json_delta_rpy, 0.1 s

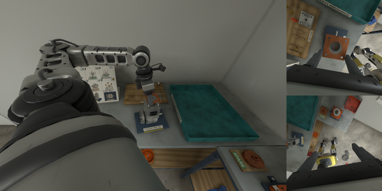R 346 -208 541, 0 0 -100, 0 -100 0, 110. L 327 334 218, 15 -7 -99, -43 -90 0, 71. Base. Head 53 42. Camera 90 67 550, 45 59 -67, 80 -60 0

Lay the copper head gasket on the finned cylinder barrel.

{"left": {"position": {"x": -1.5, "y": 1.1, "z": -5.2}, "rotation": {"roll": -0.1, "pitch": 0.7, "yaw": -0.5}, "grip": 0.62}}
